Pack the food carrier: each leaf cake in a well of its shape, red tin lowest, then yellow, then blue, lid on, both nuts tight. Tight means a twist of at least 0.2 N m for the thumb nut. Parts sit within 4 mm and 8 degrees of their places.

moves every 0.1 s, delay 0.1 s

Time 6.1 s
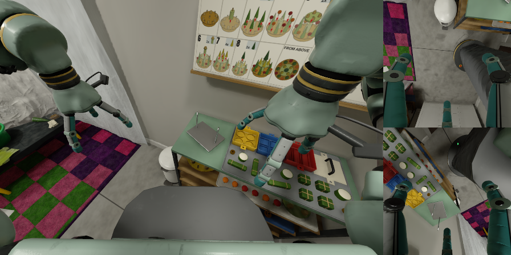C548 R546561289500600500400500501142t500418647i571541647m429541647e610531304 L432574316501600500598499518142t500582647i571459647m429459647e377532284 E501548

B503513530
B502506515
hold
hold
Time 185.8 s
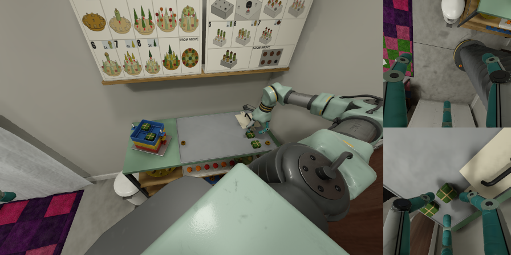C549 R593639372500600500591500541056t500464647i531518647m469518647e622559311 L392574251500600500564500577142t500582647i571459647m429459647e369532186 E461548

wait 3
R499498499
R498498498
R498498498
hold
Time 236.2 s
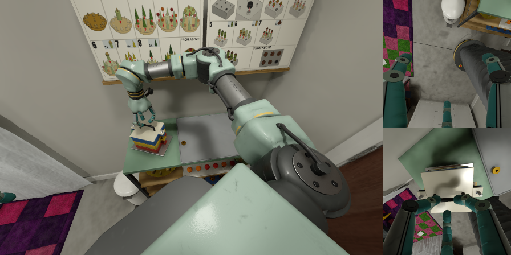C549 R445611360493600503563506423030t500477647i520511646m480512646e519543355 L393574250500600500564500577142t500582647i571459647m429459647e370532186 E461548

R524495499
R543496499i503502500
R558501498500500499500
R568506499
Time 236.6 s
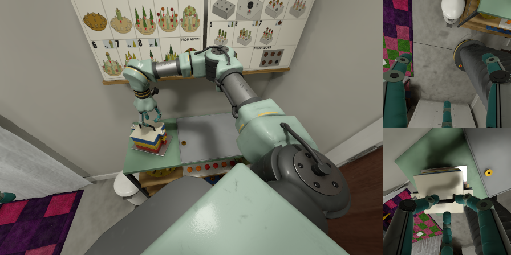C549 R454610360493600503563507423037t500473647i523513647m477513646e526542356 L393574250500600500564500577142t500582647i571459647m429459647e370532186 E461548

R570510499499500499500
R570512498499500499500
R570513498
R570513498
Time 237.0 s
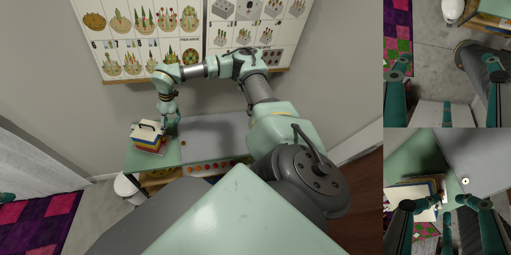C549 R478614359494600503563506423038t500473647i523514647m476514646e548544357 L393574250500600500564500577142t500582647i571459647m429459647e370532186 E461548

R570513498499500499500
R570513497
R570513497499500498500
R569513497
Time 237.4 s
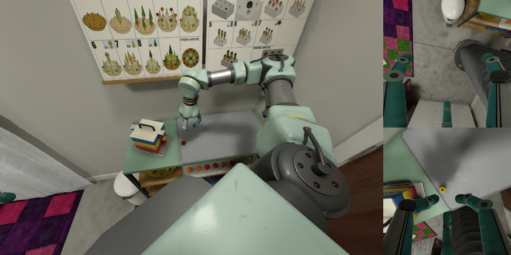C549 R502619359495600502563505423038t500473647i523514647m476514646e571547353 L393574250500600500564500577142t500582647i571459647m429459647e370532186 E461548

R569513498
R569513498
R569513497500500499500
R569513497
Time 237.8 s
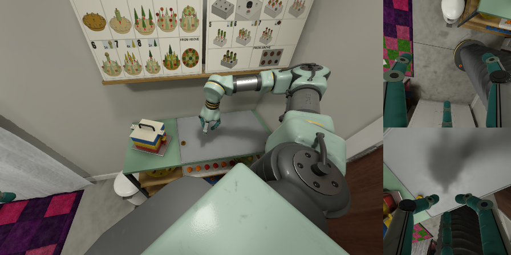C549 R523623359496600502563504423038t500473647i523514647m476514646e593550343 L393574250500600500564500577142t500582647i571459647m429459647e370532186 E461548

R569513497500500498500
R569512498
R569512498e538510453
R569512498500500499500e535510453
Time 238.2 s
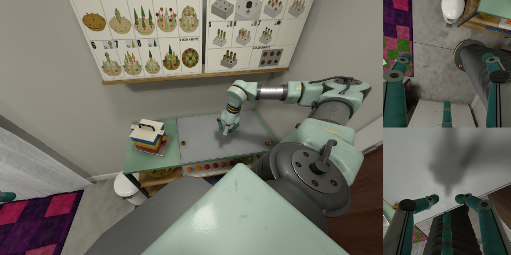C549 R550629358497600501563503423038t500473647i523514647m476514646e610554327 L392574250500600500564500577142t500582647i571459647m429459647e369532186 E461548

R569513497499500499500e530508455
R569513497e525507457
R569513497
R569513498500500499500
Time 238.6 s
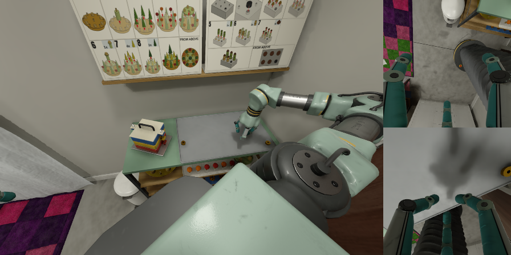C549 R574634358498600500563502423038t500473647i523514647m476514646e622557311 L392573250500600500564500577142t500582647i571459647m429459647e369532186 E461548

R569513497
R566512498
R563511498500500498500e508501478
R554509498
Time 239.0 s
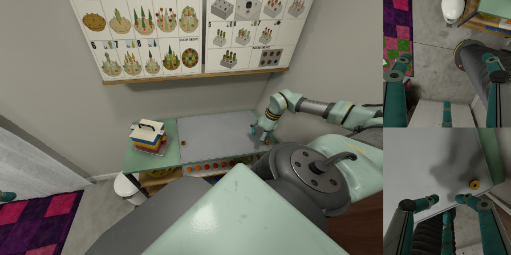C549 R598639358498600500564501423038t500473647i523514647m476514646e627557299 L392574251500600500564500577142t500582647i571459647m429459647e369533187 E461548

R544507497
R530504498
R520502498
R510500499
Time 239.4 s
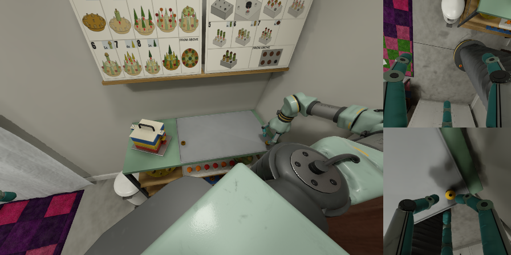C549 R612642357500600500564500423038t500473647i523514647m476514646e629557294 L392574251500600500564500577142t500582647i571459647m429459647e369533187 E461548

hold
R501499499
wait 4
R498498499
hold
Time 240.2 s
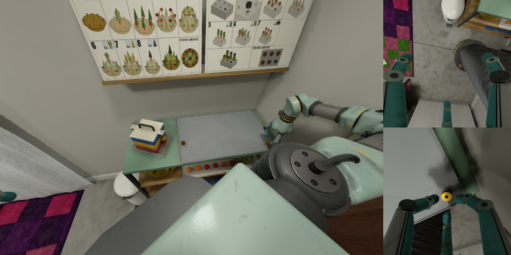C549 R614642357500600500564500423038t500473647i523514647m476514646e629557294 L392574251500600500564500577142t500582647i571459647m429459647e369533187 E461548

hold
hold
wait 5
R500511498
R500523497501500500500e498511504
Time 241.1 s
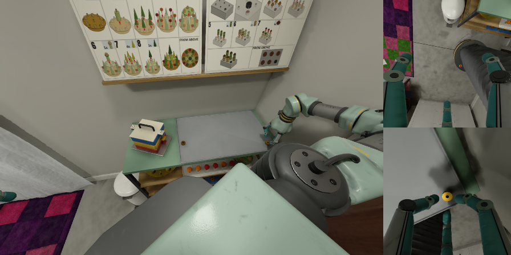C549 R614642358500600500564500423038t500473647i523514647m476514646e629557294 L392574251500600500564500577142t500582647i571459647m429459647e369533187 E461548

R500528497e497514506
R500523498
R500513499
hold
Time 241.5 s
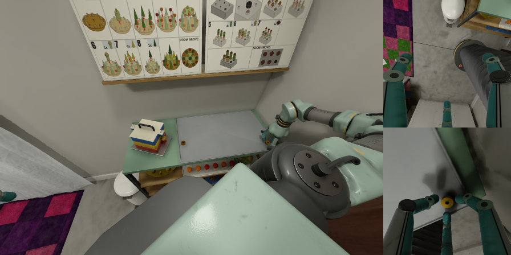C549 R614650357500600500564500423038t500473647i523514647m476514646e628561295 L392574251500600500564500577142t500582647i571459647m429459647e369533187 E461548

hold
Rt500504500i497498500m503498500
Rt500512500i490494500m510494500
Rt500511500
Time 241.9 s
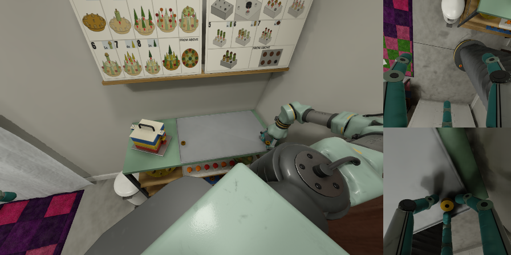C549 R614652357500600500564500423037t500474647i523513647m477513646e628561295 L392574251500600500564500577142t500582647i571459647m429459647e369533187 E461548

Rt500502499i497498499m503499499
Rt500503497i494497496m505497497
Rt500507496i490494494m509495495
hold
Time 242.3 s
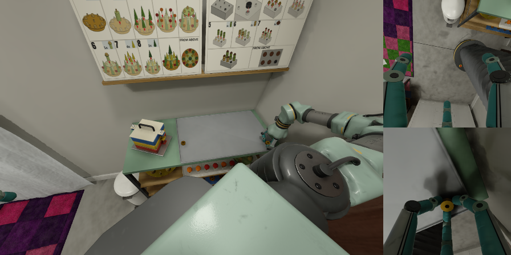C549 R614652357500600500564500423023t500481646i517510646m482510646e628561295 L392574251500600500564500577142t500582647i571459647m429459647e369533187 E461548

Ri492495496
Rt500507497
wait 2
R497491499500499500500
R490485499500498500500
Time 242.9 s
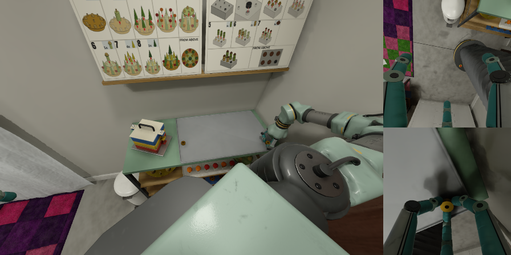C549 R614652357500600500564500423021t500482646i516509646m483509646e628561295 L392574251500600500564500577142t500582647i571459647m429459647e369533187 E461548

R473482500500495500500
R454482501500492500500e496495513
R440483501500490500500e493497520
R435483502501489500500
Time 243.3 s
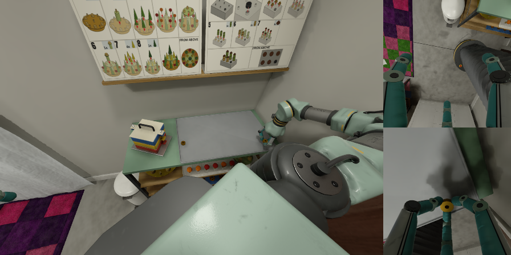C549 R606647358500600500567500426021t500482646i516509646m483510646e628559297 L392574251500600500564500577142t500582647i571459647m429459647e369533187 E461548

R435483501501489500500
R435483501500489500500
R434483501500489500500
R434483501500489500500m508494496
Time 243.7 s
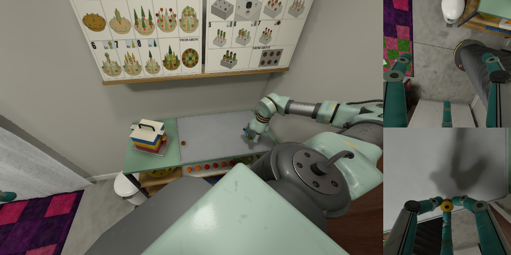C549 R583642358500600501577501436021t500482646i516509646m483510646e624558306 L392574251500600500564500577142t500582647i571459647m429459647e369533186 E461548

R434483502500489501500
R434483501500489501500
R434483501500489501500
R434483501500489500500
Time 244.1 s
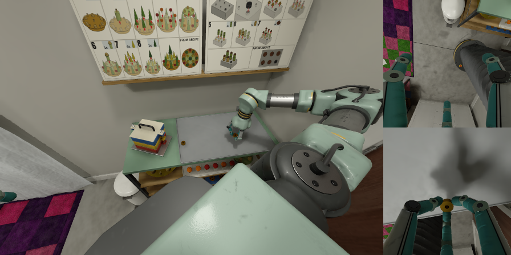C549 R560637359500600501584501446021t500482646i516509646m483509646e616555321 L392574250500600500564500577142t500582647i571459647m429459647e369533186 E461548

R435483501500489500500
R434482501500488500500
R434482501500488500500e447487542 Le500500501
R434483502501489501500e444484539
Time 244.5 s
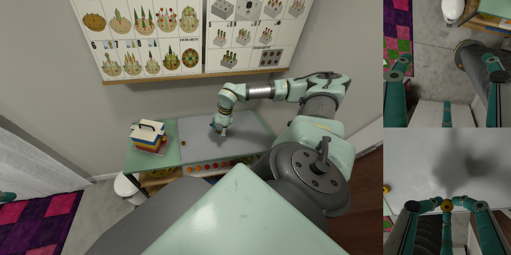C549 R537631360500600501591500458021t500482646i516509646m483509646e601553336 L392574250500600500564500577142t500582647i571459647m429459647e369533186 E461548

R435483502501489501500i493494496e442485535
R435483502501489500500
R434482501500489500500
R434483501500489500500
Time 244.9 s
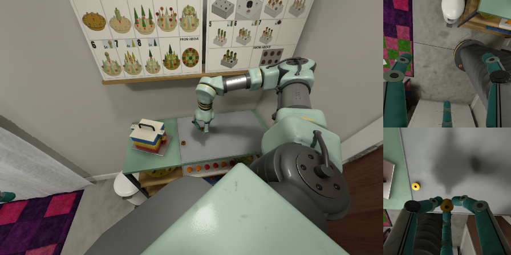C549 R514625361500600502596501471021t500482646i516509645m483509646e582547349 L393573250500600500564500577142t500582647i571459647m429459647e370532186 E461548

R435483501500489501500
R435483501501489501500
R435483502501489501500
R435483502501488500500
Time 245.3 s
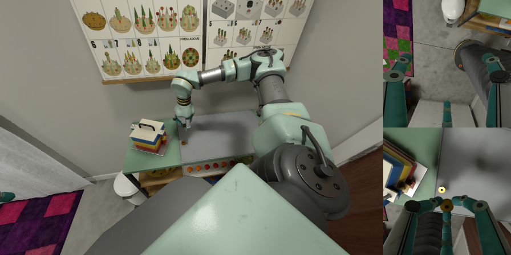C549 R492620362499600502599501484021t500482646i516509645m483509646e560543356 L393573250500600500564500577142t500582647i571459647m429459647e370532186 E461548

R435483502500488500500
R435483501501489500500
R435483501501489500500
R434484501501489501500
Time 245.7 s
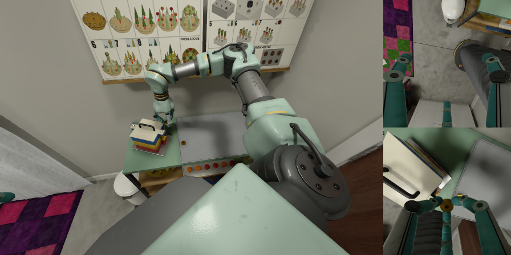C549 R469614363500600502600500498021t500482646i516509645m483509646e538540357 L393573250500600500564500577142t500582647i571459647m429459647e370532186 E461548

R434485502501489501500
R435488502500489501500
R438492502501489500500
R442497501501490500500
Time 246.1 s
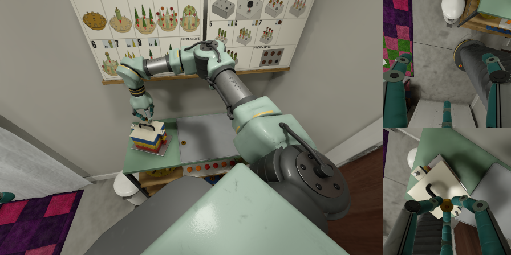C549 R445609363499600502599500512021t500482646i516509645m483509646e515538353 L393573250500600500564500577142t500582647i571459647m429459647e370532186 E461548

R454505501502492501500
R467512500501494501500
R483514501
R493512500
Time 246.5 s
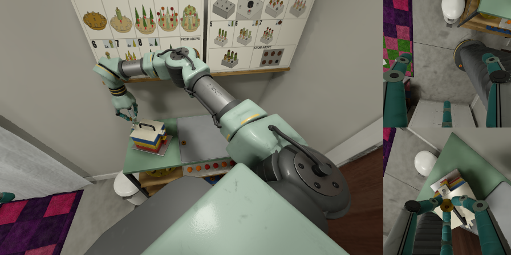C549 R428611364499600503598500522021t500482646i516509645m483509646e497541345 L393573250500600500564500577142t500582647i571459647m429459647e371532186 E461548

R500507500
hold
hold
hold
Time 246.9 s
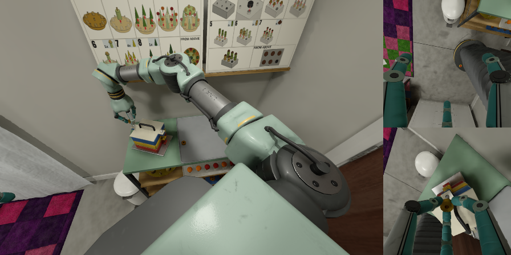C549 R425614364499600503597500523021t500482646i516509645m483509646e494544343 L393573250500600500564500577142t500582647i571459647m429459647e370532186 E461548

hold
hold
R504499500i494495497m509494495
hold
R504499500
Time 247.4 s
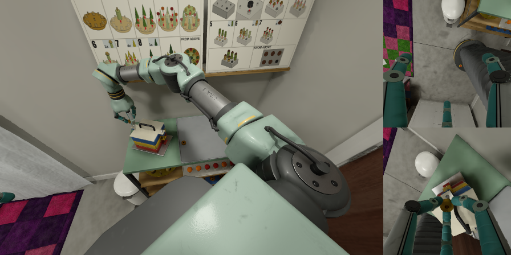C549 R425614364499600503597500523021t500482646i516509645m483509646e494544344 L393573250500600500564500577142t500582647i571459647m429459647e370532186 E461548

hold
hold
hold
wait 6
R502501499499500499500
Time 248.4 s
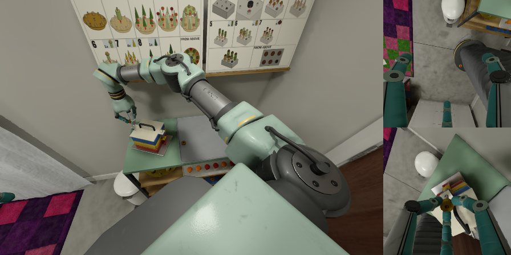C549 R426614364499600503597500523021t500482646i517509646m483509645e494544344 L393573250500600500564500577142t500582647i571459647m429459647e370532186 E461548

R503503499
R503506499
R503506500
R502505500
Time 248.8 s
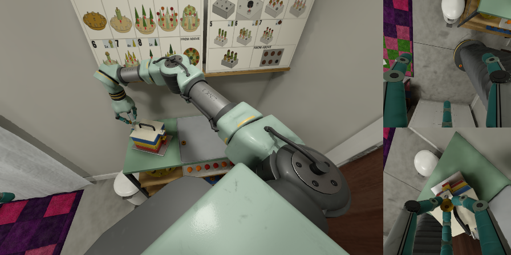C549 R426616364500600502597500523021t500482646i517509646m483509645e494545344 L393573250500600500564500577142t500582647i571459647m429459647e370532186 E461548

R502504500
R502504499i493495497m507494496
R502505499
R502504499
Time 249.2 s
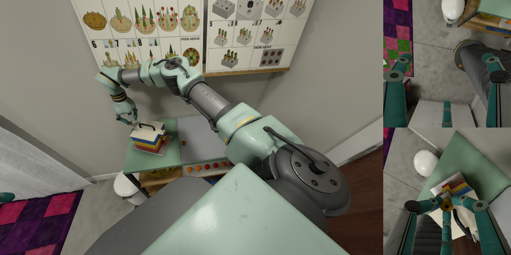C549 R426618364500600502597500523021t500481646i517509646m484509645e494546344 L393573250500600500564500577142t500582647i571459647m429459647e370532186 E461548

R502504499
R502504499
R502504499
R502505499
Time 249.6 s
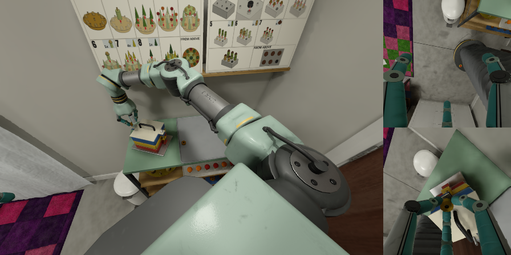C549 R426620364500600502597500523021t500481646i517509646m483509645e494547343 L393573250500600500564500577142t500582647i571459647m429459647e370532186 E461548

hold
hold
R502499499
hold
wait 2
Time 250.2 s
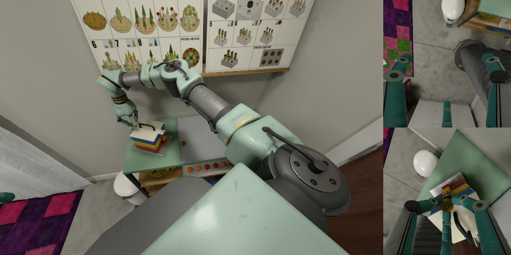C549 R426621365500600502597500523021t500482646i517509646m484509645e493548343 L393573250500600500564500577142t500582647i571459647m429459647e370532186 E461548

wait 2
R503499498500518500500t500511495i489494494m510493495
R503499498500536501500t500519490i479488487m519487488
R502499498500549501500t500525485i470484479m527482480
R502499499500553501500t500525485i470484479
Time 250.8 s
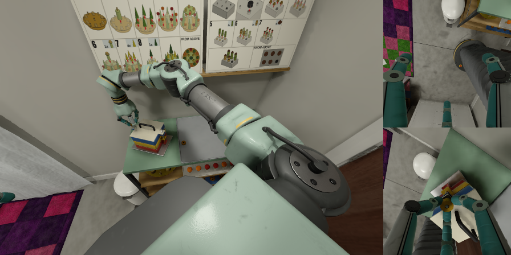C549 R426621364500600503600500506020t500482646i517508646m485509645e493548343 L393573250500600500564500577142t500582647i571459647m429459647e370532186 E461548

R502498499499554501500t500525485
R502498499500551502500t500520489i478487485m520486486
R502498499500536501500t500507497i492495496m507495496
R502497499500519501500t500499500i501500500m499500500
